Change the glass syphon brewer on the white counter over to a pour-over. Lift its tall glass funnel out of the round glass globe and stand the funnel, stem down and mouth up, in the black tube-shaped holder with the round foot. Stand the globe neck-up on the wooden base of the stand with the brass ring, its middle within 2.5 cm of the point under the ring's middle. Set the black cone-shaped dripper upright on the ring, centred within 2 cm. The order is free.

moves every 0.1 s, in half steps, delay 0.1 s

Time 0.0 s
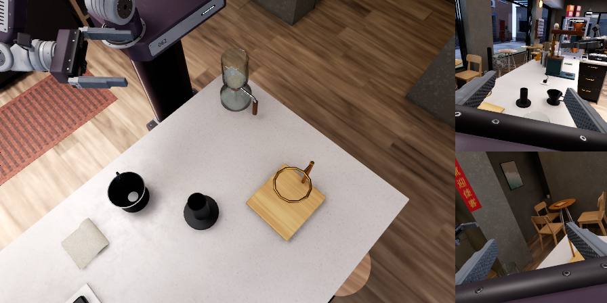C563 R438634374600507501500513401110e392590418 L514640447462507408409517539110e498588513

hold
R504502502499500503500
R509506506499498506500
R516516514498494511500
R526526522496492517500
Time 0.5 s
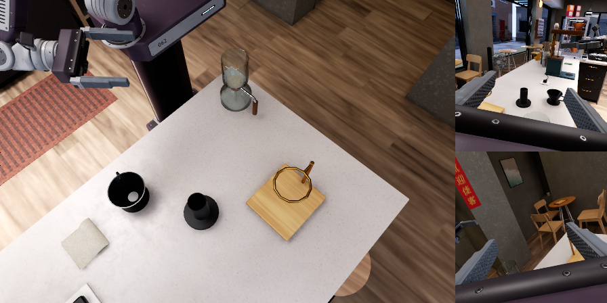C563 R439635375600510502500513401110e393590419 L514640447462507408410518539110e498588513

R536538527493490523500
R543546534491486527500
R548552538492484531500
R550556542490484533500 L501498502
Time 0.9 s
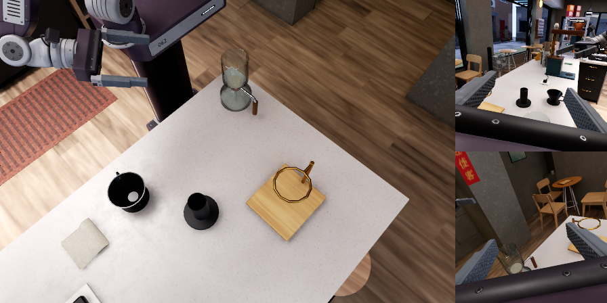C563 R447644381596526509507508401110e397588422 L514640447462507408409518539110e498588513

R551558543490484533500
R553560547490482530500
R555562550489480528500
R557566552489480528500
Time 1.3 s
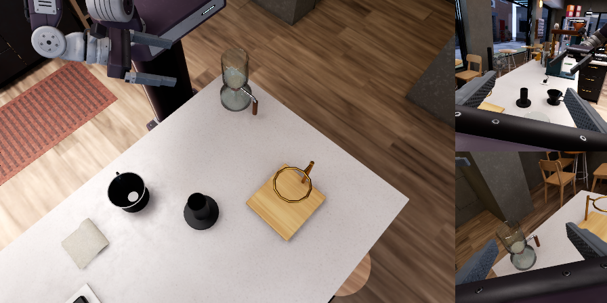C563 R459657390586548518519504402110e404585427 L514640447462507408409518539110e498588513

R558566553490480525500
R559564555490480521500
R559562555490480518500
R559560555492482514500
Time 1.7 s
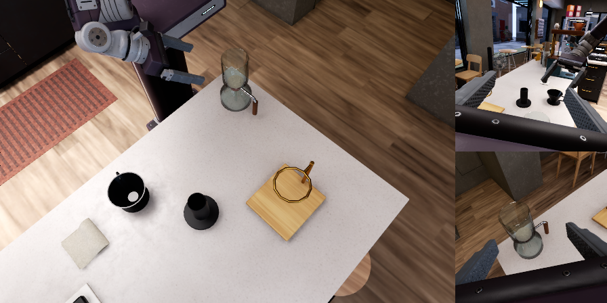C563 R471671402573563526533501406110e410585429 L514640447462507408409517539110e498588513

R554554551495484510500
R546548547496486509500
R534534535497488507500
R522522524498492504500
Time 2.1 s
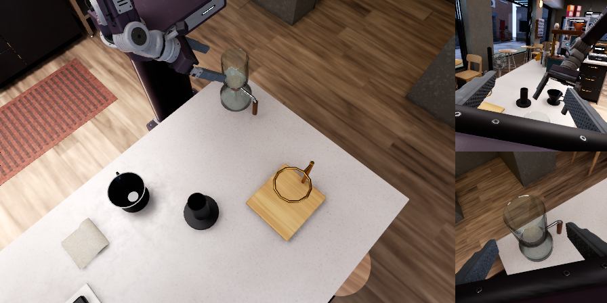C563 R482682412564570532544501410110e417586427 L515640447462507408409517539110e498588513

R510510512
hold
hold
hold
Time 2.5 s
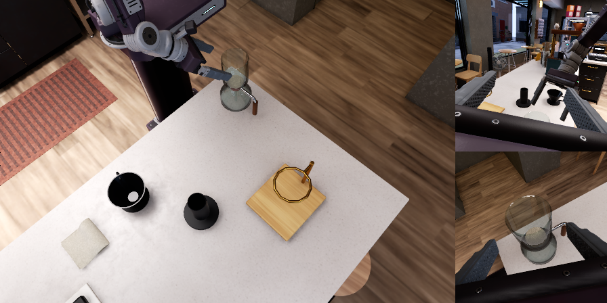C563 R485684414562571533546500411110e420587426 L515640447462507408409517539110e498588513

L498500501
R501502502
R507506503
R513514506
R524526511
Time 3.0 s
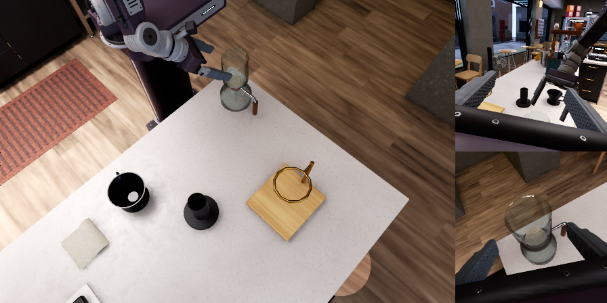C563 R485685415562571533546500411110e421587426 L515640447462507408409517539110e499588513

R534538516499500498500
R539544520
R542546521
R539544520
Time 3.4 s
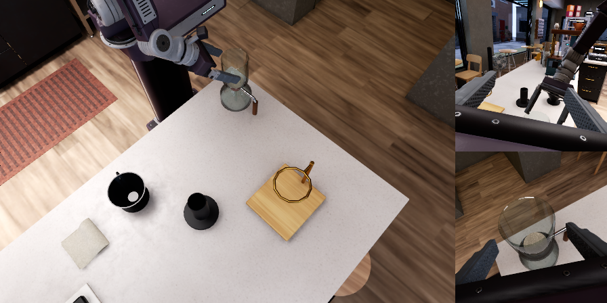C563 R492693418563571533547500412110e428591422 L515640447462507408409517539110e498588513

R535538518
R525528513
R514518510
R505508504
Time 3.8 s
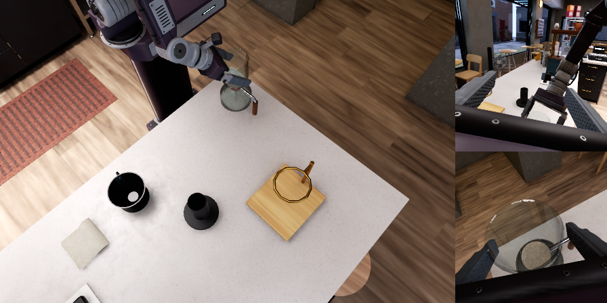C563 R500701422563571533547500412110e436596418 L515640447462507408409517539110e498588513

hold
hold
R498498501500500500460
R498498501500500500460
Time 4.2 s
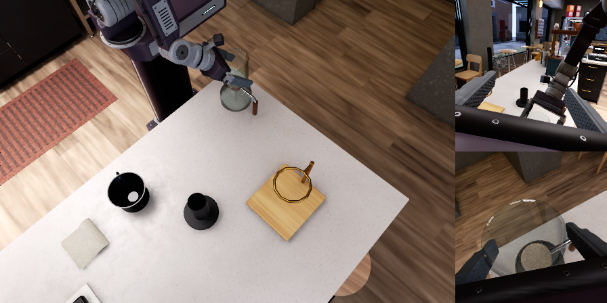C563 R501702422563571533546500411110e438596418 L515640447462507408409517539110e498588513

R498498501500500500460
R497498499500500500460
R497498499500500500490
R498498501500500500490
R498498501500500500490
hold
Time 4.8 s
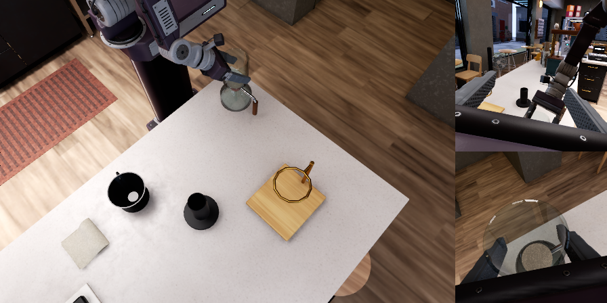C563 R501702422563571533546500411081e438596418 L515640447462507408409517539110e499588513

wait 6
R496496500
hold
hold
R498496501
R498488501
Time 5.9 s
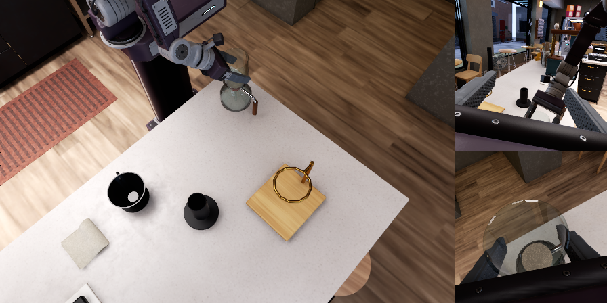C563 R500702422563571533546500411081e437596418 L515640447462507408409517539110e499588513

R497476499
R497462499
R497448502
R497440502
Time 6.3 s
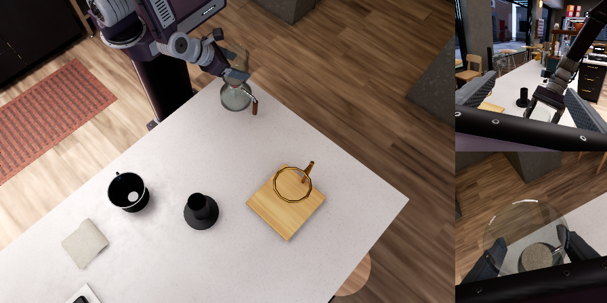C563 R500694422563571533546500411081e433592423 L515640447462507408409517539110e499588513

R498434501
R500430500
R498426497500500500500
R497430476499506498500
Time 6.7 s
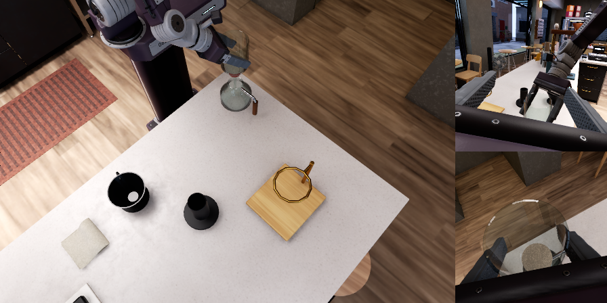C563 R500682422563571533546500411081e427588429 L515640447462507408410517539110e499588513

R492442450499514498500
R487464420500522500500
R483482399500528500500
R481492389500532500500
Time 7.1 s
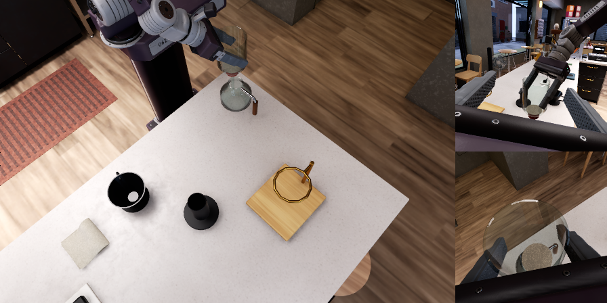C563 R498672410566571525536500407081e420586432 L515640448462507408409517539110e499588513

R480496387499532498500
R477496389499530498500
R475496390500530500500
R475498390498530501500
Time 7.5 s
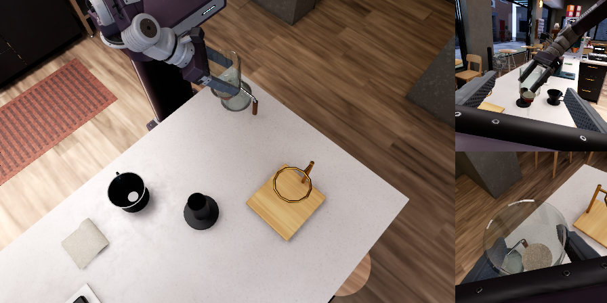C563 R494671386570570510515500401081e420587426 L515640447462507408409517539110e499588513

R474498388498530501500
R473498390497530499500
R473498390497530499500
R470500389497530499500
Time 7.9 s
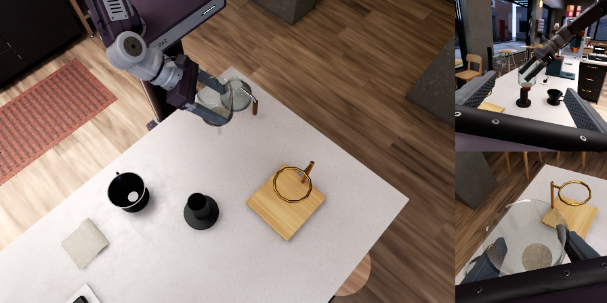C563 R489671363571571496494500400081e419590418 L515640447462507408409517539110e498588513

R468500390499532498500
R466502391499532498500
R465502392498532501500
R461504394498532501500
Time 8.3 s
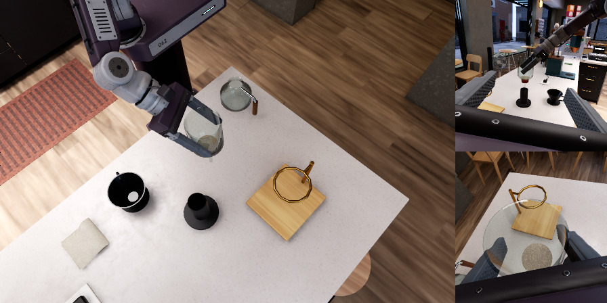C563 R483671340568571481472500404081e419595409 L515640447462507408409517539110e498588513

R460504395498532501500
R464508407497530499500
R470510422497526499500
R478512447497518499500
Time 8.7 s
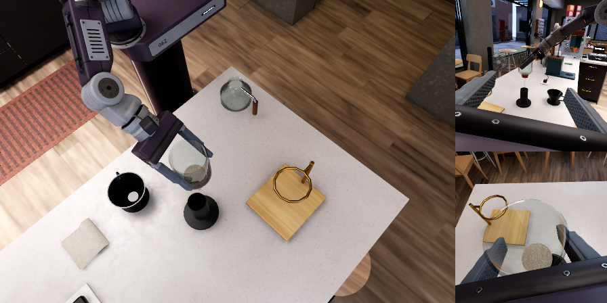C563 R475673317561571465451500413081e418602399 L515640447462507408409517539110e498588513

R487512473499510498500
R494508490
hold
hold
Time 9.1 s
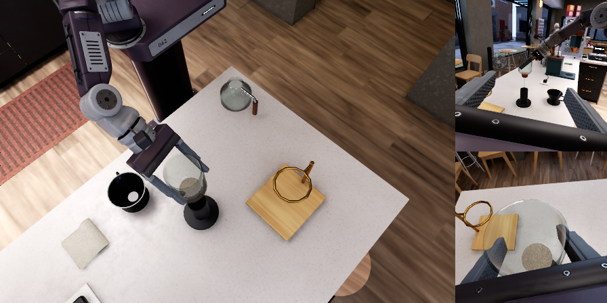C563 R473675313560570462447500415081e418604397 L514640447462507408409517539110e498588513

hold
hold
hold
R500498504
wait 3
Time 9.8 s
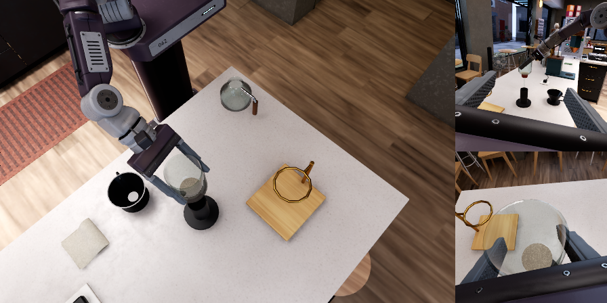C563 R473675314560570462447500415081e418604397 L515640447462507408409517539110e498588513

R499508503
R500524504
R500548504499500503500
R499564503
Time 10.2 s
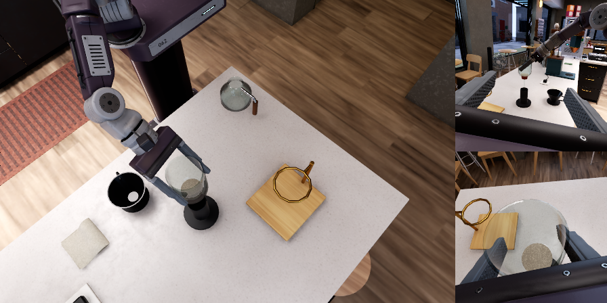C563 R474679314560570462447500415081e419605396 L515640447462507408409517539110e499588513

R499570503
R498564501
R498550504
R498536504
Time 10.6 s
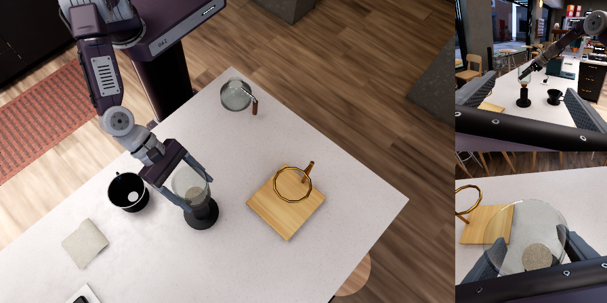C563 R474695314560571462447499415081e420611391 L515640447462507408409517539110e498588513

R498530504
R498528504
R497524502
R498518501
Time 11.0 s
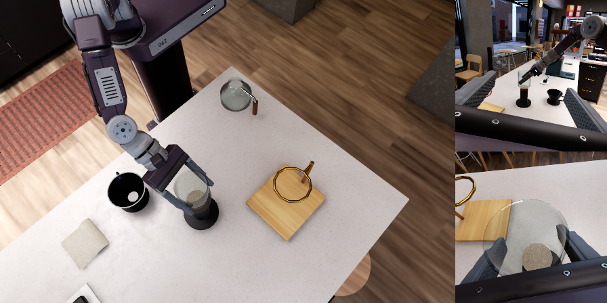C563 R474701314560571462447499415081e421614389 L514640447462507408409517539110e498588513

R499510503
hold
hold
hold
hold
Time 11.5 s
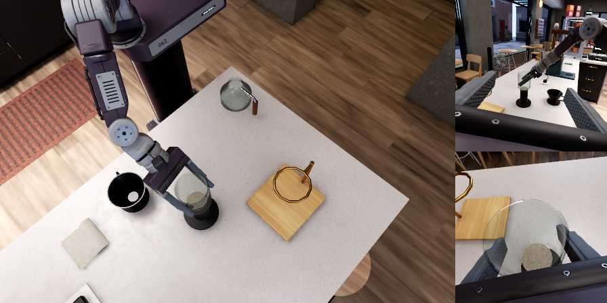C563 R474703314559571462447499415081e421615388 L514640447462507408409517539110e498588513

R499498503500500500528
hold
hold
hold
R495492503
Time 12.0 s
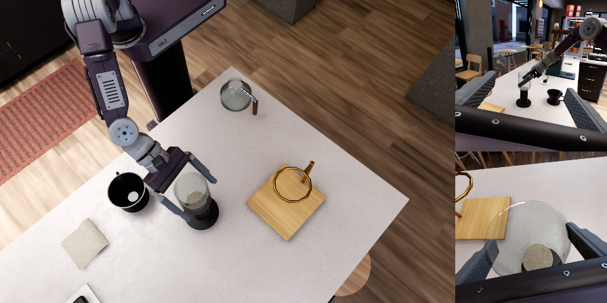C563 R474703314559571462447499415109e421615389 L514640447462507408409517539110e498588513

R488486508
R477472517
R464456525
R454442532
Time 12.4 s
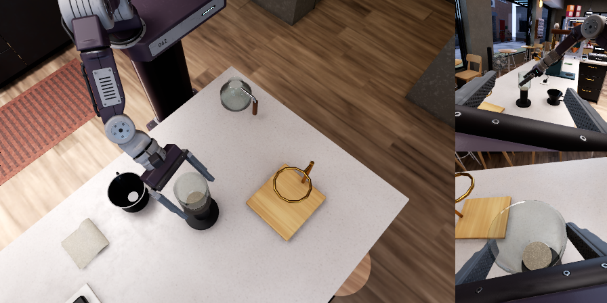C563 R471700315559571462447499415109e420612390 L515640447462507408409517539110e498588513

R445434537
R452434552500494500500
R467442575500482500500
R490458592499472503491
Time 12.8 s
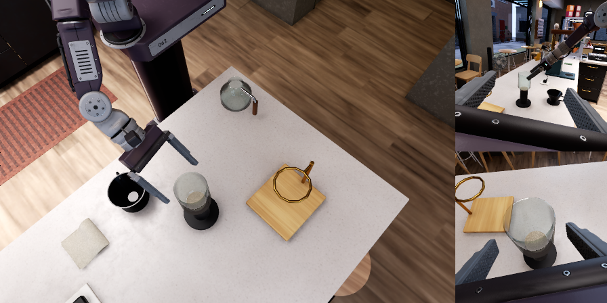C563 R461687323560571462448499415109e413601399 L514640447462507408410517539110e499588513

R511476600499464503500
R531496597501460502475
R542514592503458501500
R549526585503458498485
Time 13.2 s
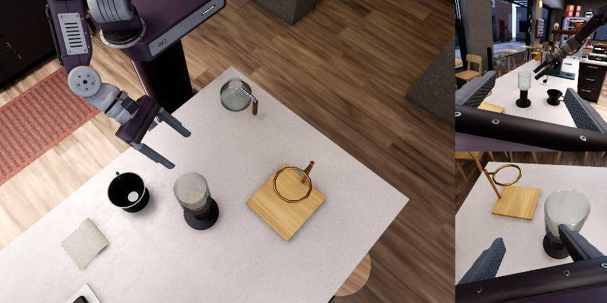C563 R462682342566571476469497405084e411594408 L514640447462507408410517539110e499588513

R555536579505458497500
R557542575506458498484
R559546574504458500500
R558546572503460498485
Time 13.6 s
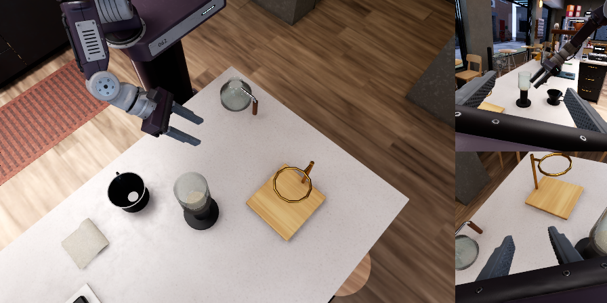C563 R473689359571571498498500400053e416597405 L514640447462507408409517539110e498588513

R558546572502460496500
R559548574502460496500
R557548575502460496500
R557550575501460497500
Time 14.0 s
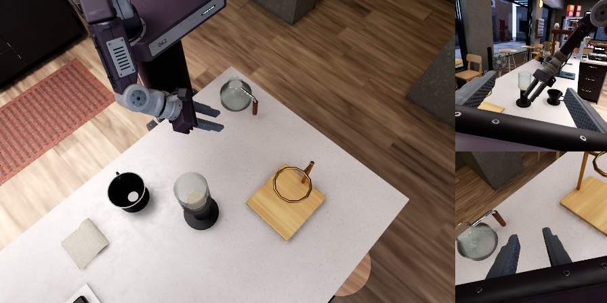C563 R486699374569570520527501404038e424604399 L515640447462507408409517539110e498588513

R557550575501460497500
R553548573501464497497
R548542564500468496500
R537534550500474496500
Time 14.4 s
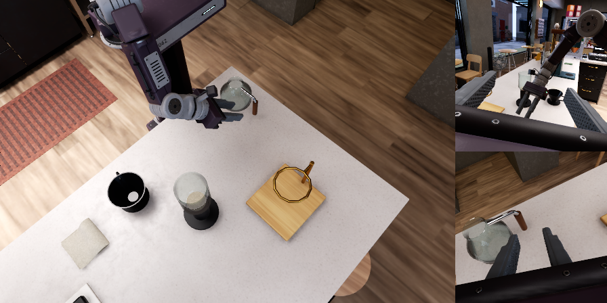C563 R498710389561568539553502415035e436613396 L515640447462507408409517539110e498588513

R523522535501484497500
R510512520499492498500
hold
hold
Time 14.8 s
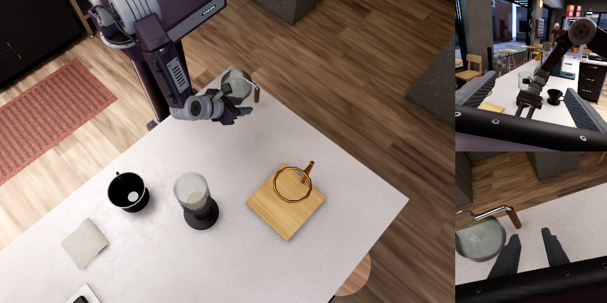C563 R504715397556567548564500423035e443619396 L515640447462507408409517539110e498588513

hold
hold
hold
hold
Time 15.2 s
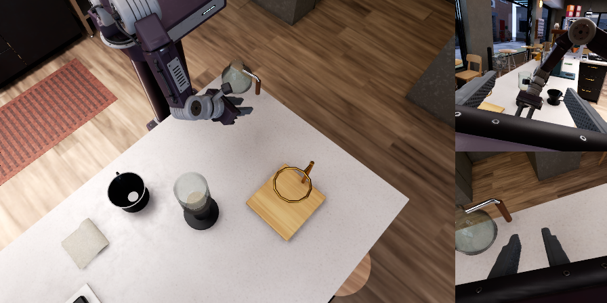C563 R504716397557567547564500423035e443619396 L515640447462507408409517539110e498588513

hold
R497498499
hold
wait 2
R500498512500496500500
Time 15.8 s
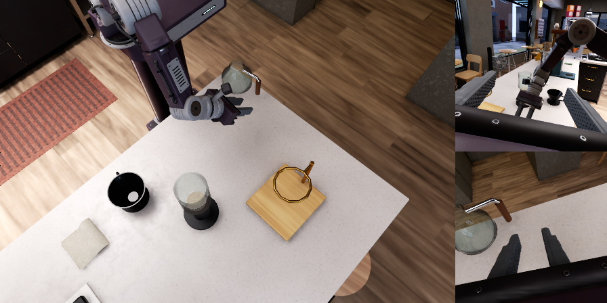C563 R504715397557567547564500423035e443619396 L515640447462507408409517539110e498588513

R503496527498494501500
R506496551498490501500
R511496573498484501500
R516498585502482499500
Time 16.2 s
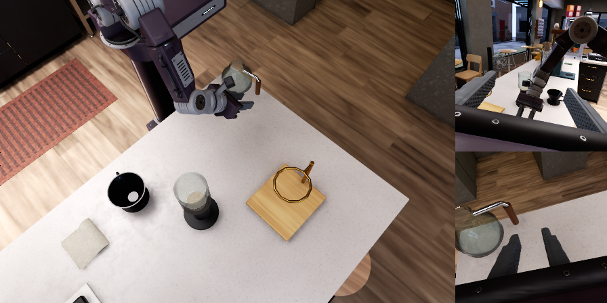C563 R505715404553568550568500427035e445617398 L515640447462507408409517539110e498588513

R520504584503484498500
R524520568503490498500
R528534548
R532542539
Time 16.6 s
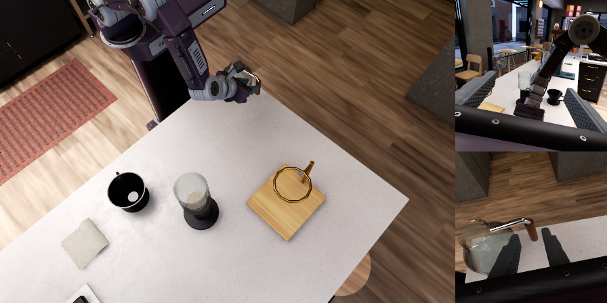C563 R510718420549567556575500434035e451617404 L515640447462507408409517539110e498588513

R530542536
R523532528
R515522519
R505510508
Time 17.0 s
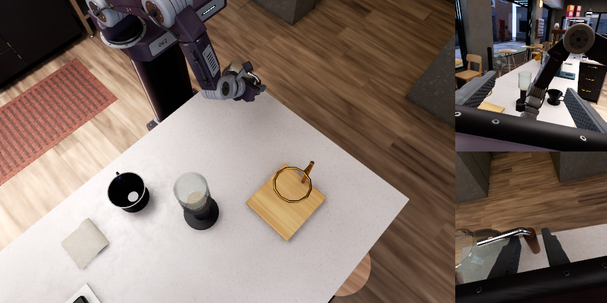C563 R516726427549567556575500434035e458624407 L515640447462507408409517539110e498588513

hold
hold
R497498499500500500464
hold
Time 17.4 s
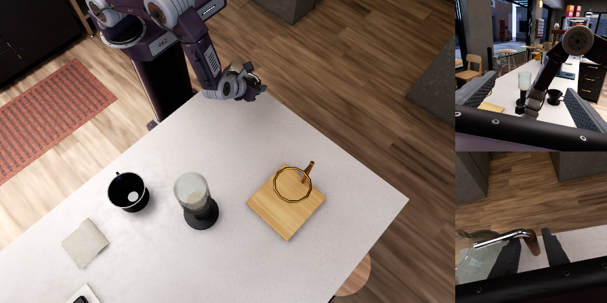C563 R517727427549567556575500434035e459625407 L515640447462507408409517539110e498588513

R498498501
hold
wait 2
R498486501
R501474497499502498500
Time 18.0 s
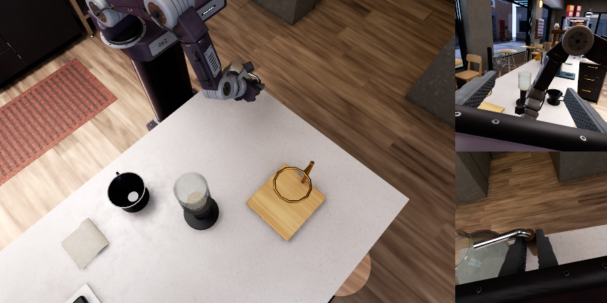C563 R517727427549567556575500434017e459625407 L515640447462507408409517539110e498588513

R511464484500510500500
R522460464501520502500
R534460445503530501500
R543464433502536499500
